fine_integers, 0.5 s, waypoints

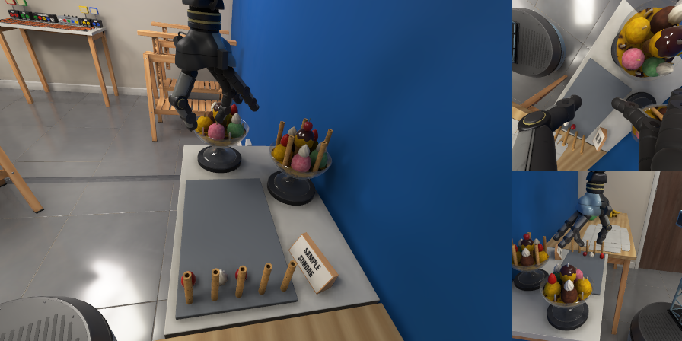R 664 73 231, 2 0 -100, 96 29 2, 53, tips 0 -39 176, 30 123 159, 0 37 178, -30 125 157. Camera 508 -415 462, 44 68 -59, 88 -46 12
66448,7315,23055,18690,25066,161,5254,0,-3884,17613,3034,12309,15853,0,3701,17822,-3034,12454,15705

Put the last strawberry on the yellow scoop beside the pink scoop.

58475,-9916,14753,19065,24725,167,5262,0,-3826,17605,3034,12487,15721,0,3646,17813,-3034,12443,15715
